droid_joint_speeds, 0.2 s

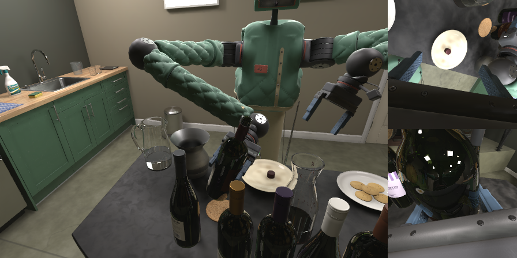R joints 102 30 -120 113 19 -94 -79, 857 -122 184, 89 -36 -27, -28 -92 29, 75. L joints 120 58 -118 130 95 -49 89, 640 157 248, 26 -43 -87, 26 -83 49, 108. Torso joints 733. Camera 1361 -50 577, -85 -27 -45, -27 96 -5

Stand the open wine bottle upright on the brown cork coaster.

[-0.20, 0.16, 0.18, 0.01, -0.12, 0.01, 0.52, 0.41, 0.00, 0.00, 0.00, 0.00, 0.00, 0.00, 0.00, 0.02, 0.000]
